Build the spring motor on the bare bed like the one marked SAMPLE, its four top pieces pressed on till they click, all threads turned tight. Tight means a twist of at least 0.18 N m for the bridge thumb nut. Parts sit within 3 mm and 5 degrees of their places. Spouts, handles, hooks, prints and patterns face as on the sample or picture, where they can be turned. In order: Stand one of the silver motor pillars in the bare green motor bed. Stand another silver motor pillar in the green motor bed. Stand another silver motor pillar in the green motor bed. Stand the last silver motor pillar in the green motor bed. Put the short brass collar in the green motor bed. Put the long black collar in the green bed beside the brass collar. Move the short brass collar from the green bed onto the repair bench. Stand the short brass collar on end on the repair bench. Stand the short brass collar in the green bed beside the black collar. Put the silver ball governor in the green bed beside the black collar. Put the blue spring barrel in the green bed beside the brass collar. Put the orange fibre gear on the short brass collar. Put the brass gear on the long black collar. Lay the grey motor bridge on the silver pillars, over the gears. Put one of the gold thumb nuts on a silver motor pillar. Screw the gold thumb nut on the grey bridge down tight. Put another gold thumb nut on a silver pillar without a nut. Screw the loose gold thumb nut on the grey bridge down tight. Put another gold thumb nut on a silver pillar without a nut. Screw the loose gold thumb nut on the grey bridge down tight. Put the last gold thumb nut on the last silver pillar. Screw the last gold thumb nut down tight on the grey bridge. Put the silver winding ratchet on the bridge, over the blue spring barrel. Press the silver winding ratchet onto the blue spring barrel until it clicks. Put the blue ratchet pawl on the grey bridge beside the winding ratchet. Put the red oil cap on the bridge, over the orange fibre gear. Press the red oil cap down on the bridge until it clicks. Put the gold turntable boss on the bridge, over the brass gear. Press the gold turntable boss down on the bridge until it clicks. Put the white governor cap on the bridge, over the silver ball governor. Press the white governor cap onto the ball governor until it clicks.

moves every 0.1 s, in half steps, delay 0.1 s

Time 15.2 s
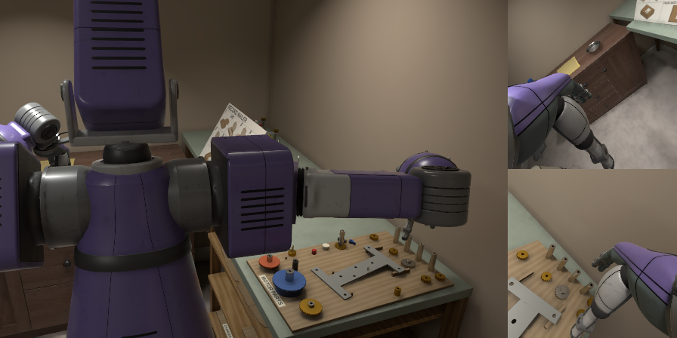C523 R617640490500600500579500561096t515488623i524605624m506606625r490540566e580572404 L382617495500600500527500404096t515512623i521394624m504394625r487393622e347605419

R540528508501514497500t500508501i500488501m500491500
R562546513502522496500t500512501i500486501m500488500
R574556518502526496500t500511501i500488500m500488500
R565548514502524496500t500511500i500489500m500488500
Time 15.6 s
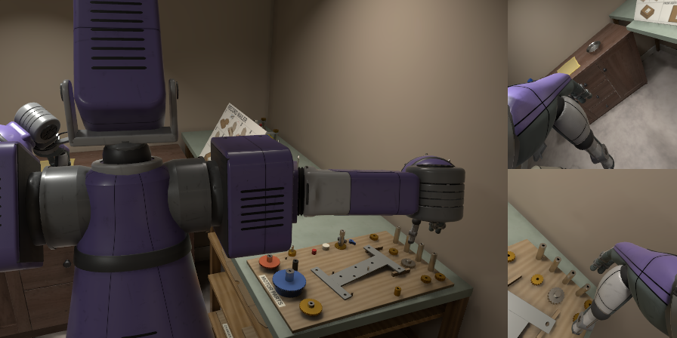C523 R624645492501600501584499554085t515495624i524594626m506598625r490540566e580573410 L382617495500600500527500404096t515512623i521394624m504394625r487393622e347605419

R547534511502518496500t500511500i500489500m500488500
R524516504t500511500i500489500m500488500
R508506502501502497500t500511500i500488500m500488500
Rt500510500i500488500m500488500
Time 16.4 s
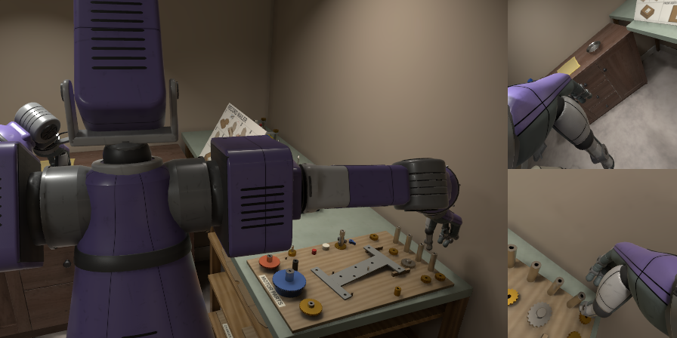C523 R635653494504600502590496543033t515521625i524569626m506570625r490540566e579576421 L382617495500600500527500404096t515512623i521394624m504394625r487393622e347605419

Rt500501500i500499500m500499500
Rt500502500i500499500m500499500
Rt500508498i500497499m500497499r500500499
Rt500502500i500501500m500499500r500499500
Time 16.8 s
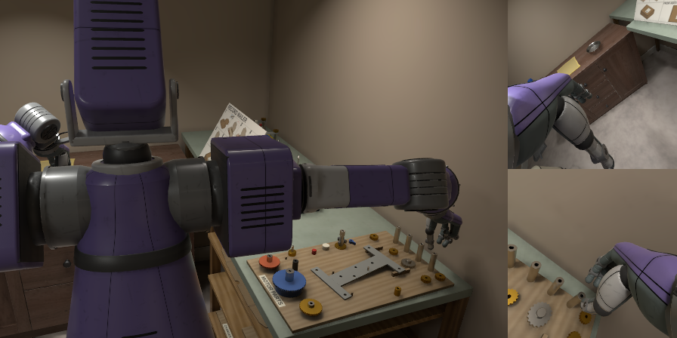C523 R635653494504600502590496543027t515525624i524566626m506568625r490540566e579576421 L382617495500600500527500404096t515512623i521394624m504394625r487393622e347605419

R500502500r500500501
R502516499r500500501
R502536499
R502552499
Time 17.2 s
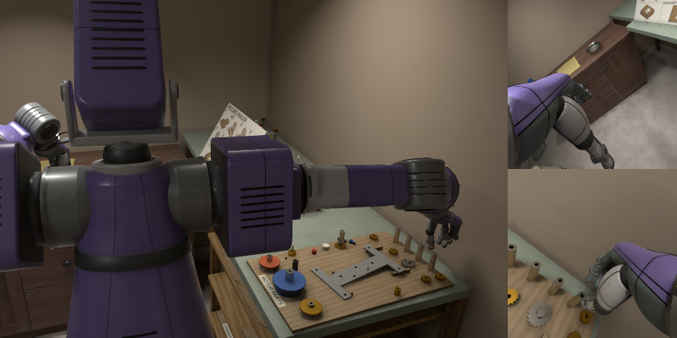C523 R635654494504600502590496543024t515527624i524567625m506567625r490540566e579576422 L382617495500600500527500404096t515512623i521394624m504394625r487393622e347605419

R500556500
R499552498
R499546498
R500528500
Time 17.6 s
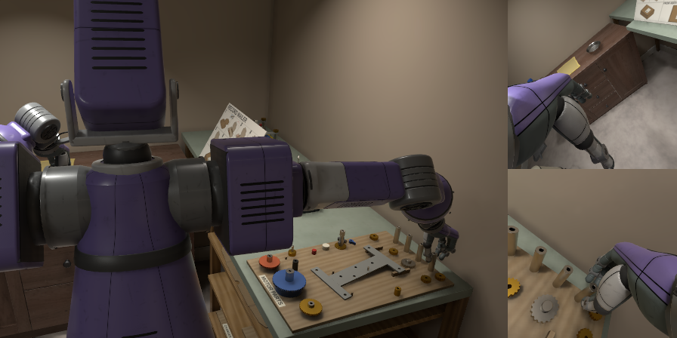C523 R635663494504600502590496543025t515527624i524567625m506567625r490540567e577578428 L382617495500600500527500404096t515512623i521394624m504394625r487393622e347605419

R500512500
hold
Rt500502500i500498500m500499500
R500500500t500506500i500495500m500495500
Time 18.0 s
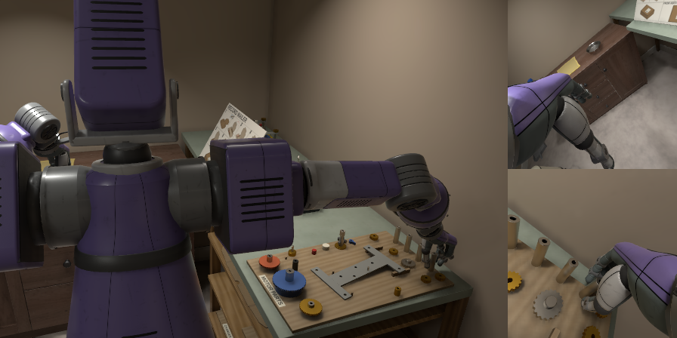C523 R635668494504600502590496543025t515527624i524567625m506567625r490540567e577579430 L382617495500600500527500404096t515512623i521394624m504394625r487393622e347605419

Ri500495500
Rt500505500i500494500m500495500
Rt500505500i500494500m500495500
Rt500504500i500494500m500495500
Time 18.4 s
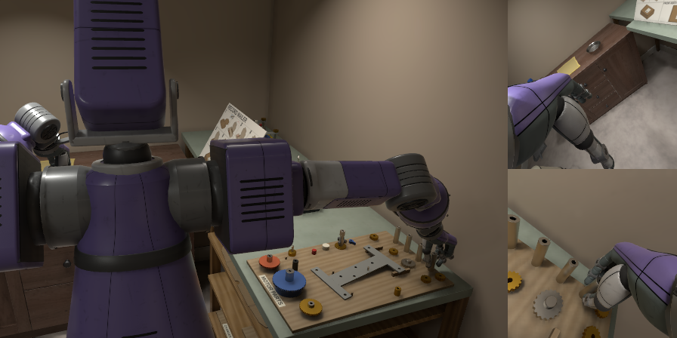C523 R635668494504600502590496543013t515533625i524561626m506561625r490540567e577579431 L382617495500600500527500404096t515512623i521394624m504394625r487393622e347605419

Rt500500499i500499500m500495500
Rt500499499m500495500
Rt501505499i499496499m500499500
Rt501511497i499493498m500499498r500500498
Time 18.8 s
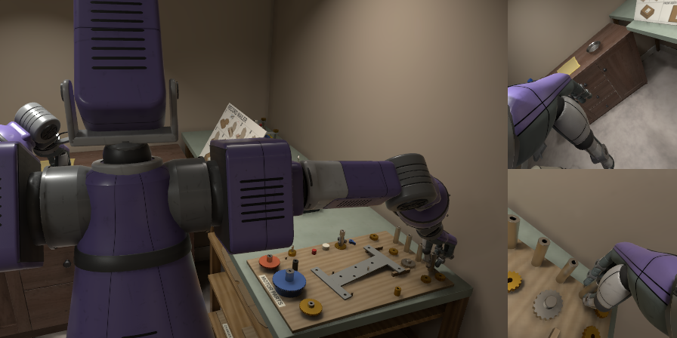C523 R635668494504600502590495543010t515532624i524559626m506556626r490540567e577579430 L382617495500600500527500404096t515512623i521394624m504394625r487393622e347605419

Rt501514497i499492498m500498498r500500497
Rt501512497m500497498
Rt502511497r500500497
Rt503510497i498491497r500500497
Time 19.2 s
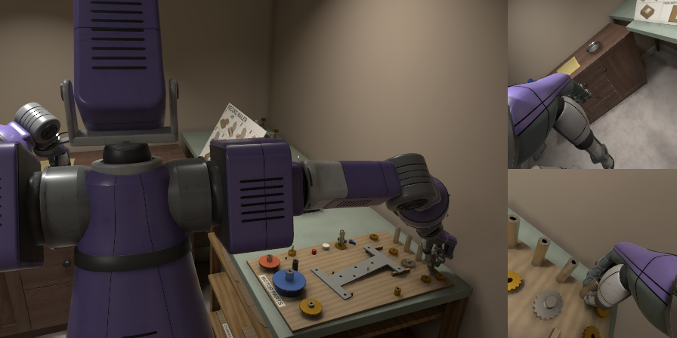C523 R635668494504600502590495543006t514536624i525558626m506556625r490540564e577579430 L382617495500600500527500404096t515512623i521394624m504394625r487393622e347605419

Rm500497499
Rt503511497r500500497
R500482500
R498460501r500501497
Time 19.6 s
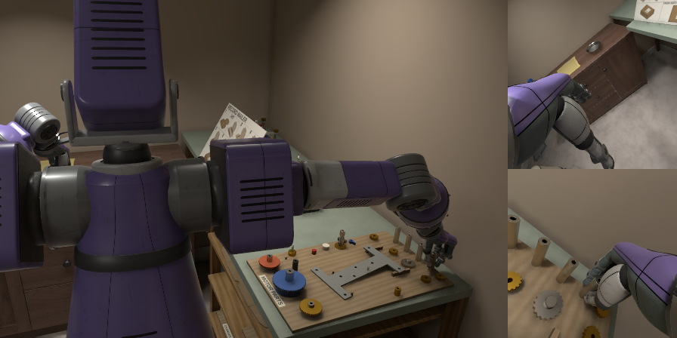C523 R635668494504600502590496543006t514536624i525558626m506556625r490540560e577579430 L382617495500600500527500404096t515512623i521394624m504394625r487393622e347605419

R486440508500490500500t504512496i497490496m500497498r500501497
R469434519500474500500e511488446
R452440529500456500500t504514495m500496498r500501498e510494447
R442456536500444500500i498489496m500497499
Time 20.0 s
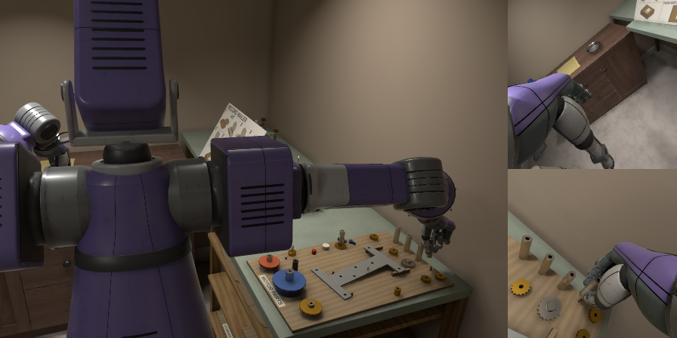C523 R631656496504600502584495554006t514536624i524558626m506555624r490541557e579576423 L382618495500600500527500404096t515512623i521394624m504394625r487393622e347605419

R435466540500440500500r500502499
R434470541501438502500
R432470542501438502500
R431470540500438500500
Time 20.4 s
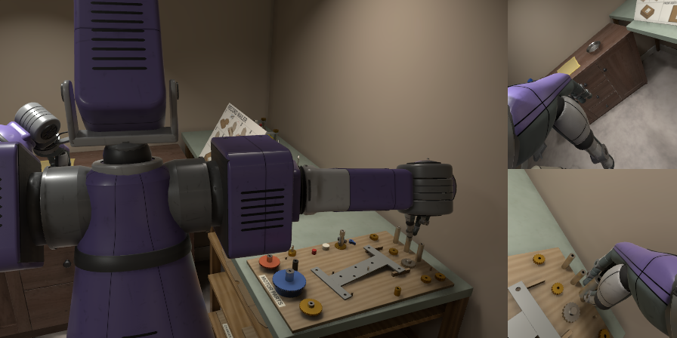C523 R617649504503600504554496584005t515536624i525559626m506555624r490543556e580575417 L382617495500600500527500404096t515512623i521394624m504394625r487393622e347605419

R432470542500438500500
R432470542500438500500
R439472538500442500500
R447474532500450500500
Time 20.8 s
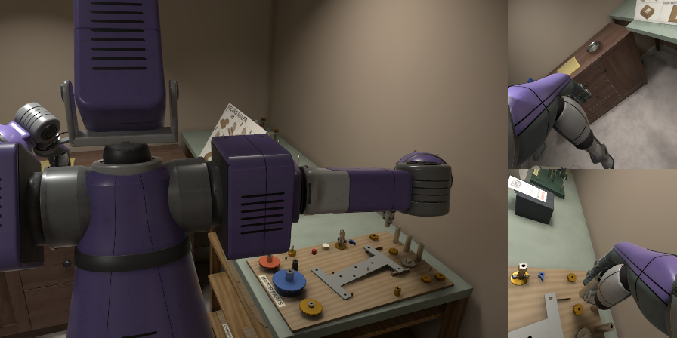C523 R603643513501600504514495599005t515537624i525559626m506555624r490543556e579576418 L382617495500600500527500404096t515512623i521394624m504394625r487393622e347605419

R462482523500464500500
R476490515500478500500
R489496505500488500500t504513496i496488496
R497498502
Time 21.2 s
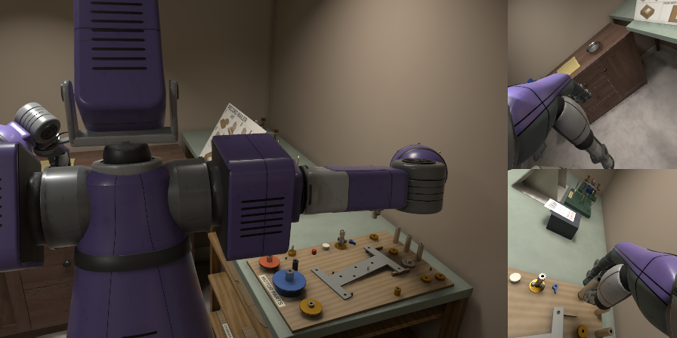C523 R596640517500600505492495600005t515537624i525559626m506555624r490543556e579577423 L382617495500600500527500404096t515512623i521394624m504394625r487393622e347605419

hold
R500500500
hold
Ri498487495m500499500 B502500500
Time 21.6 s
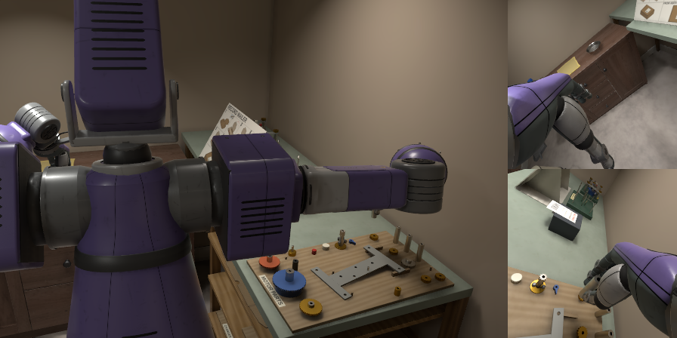C523 R596640517500600505490495599005t516536624i524559626m506554624r490543556e579577423 L382617495500600500527500404096t515512623i521394624m504394625r487393622e347605419

B507501500
B513501499
B519502499
B525502499
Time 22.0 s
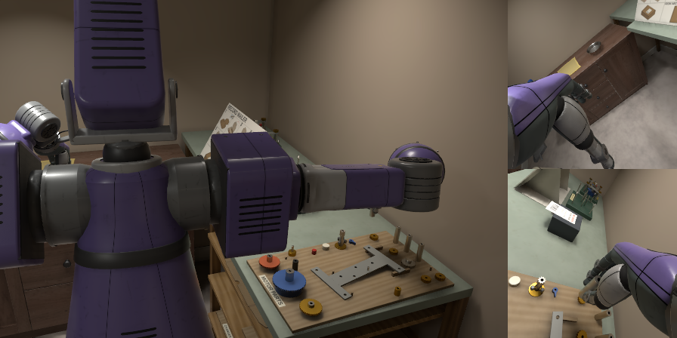C523 R595640520500600505490495599005t515536624i524559626m506555624r490543556e578577425 L381617498500600500527500404096t515512623i521394624m504394625r487393622e346605422

B532503499
B538503498
B542504498
B547504498
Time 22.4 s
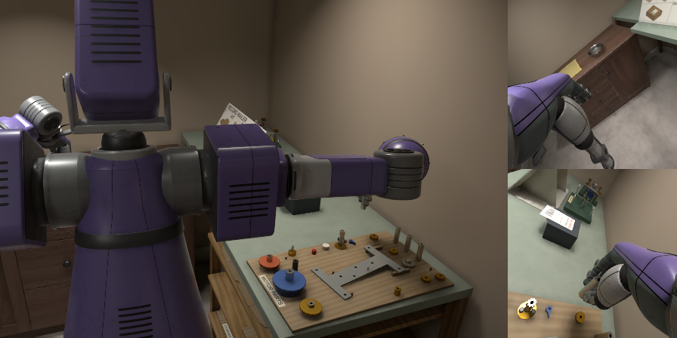C523 R591640532500600505491495599005t515536624i524559626m506555624r490543556e574577436 L376617511500600500526500404096t515512623i521394624m504394625r487393622e342605434

B553505498
B558505498
B562505497
B565505497
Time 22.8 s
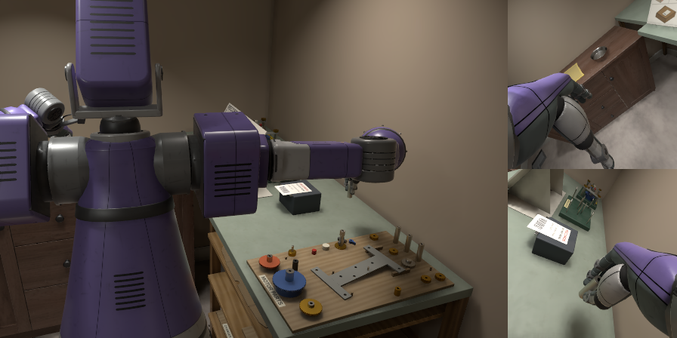C523 R584640552500600505491495600005t515536624i524559626m506555624r490543556e566577455 L369617532500600500526500403096t515512623i521394624m504394625r487393622e335605454

B568506497
Rt502514495 B571507497
B573507497
B575506497
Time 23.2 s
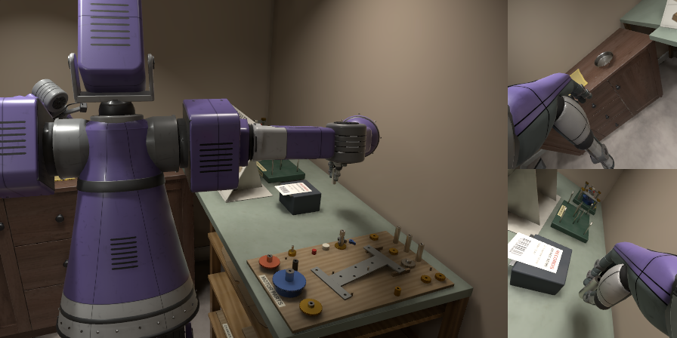C523 R575640577500600505492495600005t515536624i524559626m506555625r490543556e557577480 L361617560500600500525500403096t515512623i521394624m504394625r487393622e326605481

B576506497
B579507497
B579507497
B579507497
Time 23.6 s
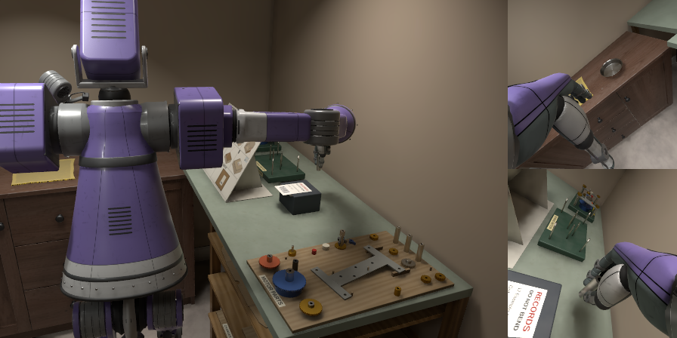C523 R566640606500600505493495600005t514536624i524559626m506555625r490543556e547577509 L351617590500600500524500403096t515512623i521394624m504394625r487393622e316605511

B577507496
B577507496
B575506497
B573506497
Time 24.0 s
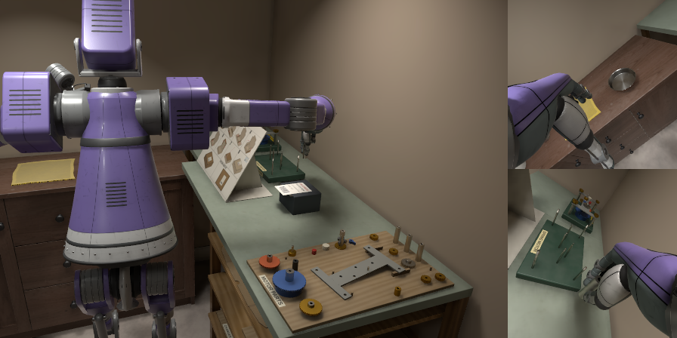C523 R557640635500600505494495600005t514536624i524559626m506555625r490543556e537577538 L342617621500600500523500403096t515512623i521394624m504394625r487393622e306605543

B570506497
B569506497
B565506497
B560505497
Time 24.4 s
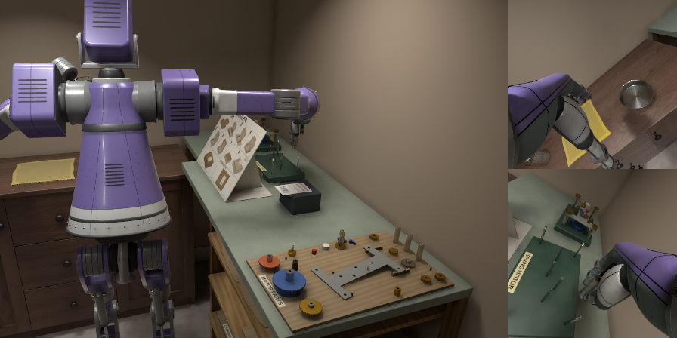C523 R549640661500600505495495600005t514536624i524559626m506555625r490543556e528577565 L334617650500600500522500403096t515512623i521394624m504394625r487393622e297605572

B556505498
B551504498
B547504498
B542504498
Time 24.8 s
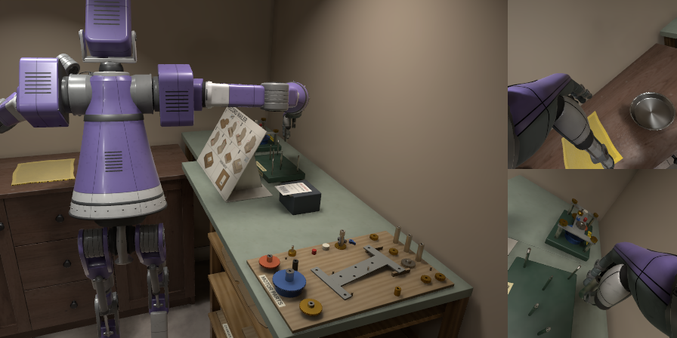C523 R543640682500600505496495600005t514536624i524559626m506555625r490543556e521577587 L327617672500600500522500402096t515512623i521394624m504394625r487393622e290605595

Rt504513496i497487495 B537504499
B531503499
B525502499
B519501499
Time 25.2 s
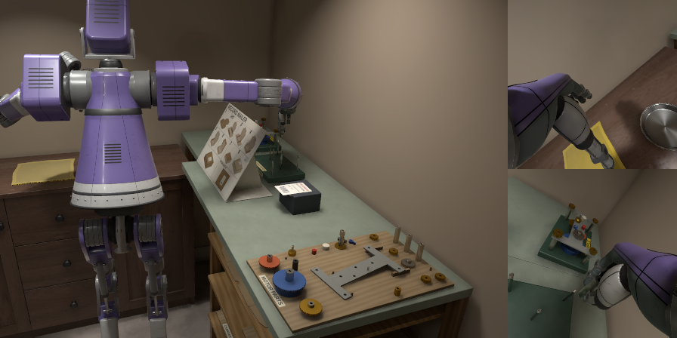C523 R538640696500600505496495600005t515536624i524559626m506555625r490543556e516577601 L323618686500600500521500402096t515512623i521394624m504394625r487393622e285605610

B513501499
B507501500
hold
hold
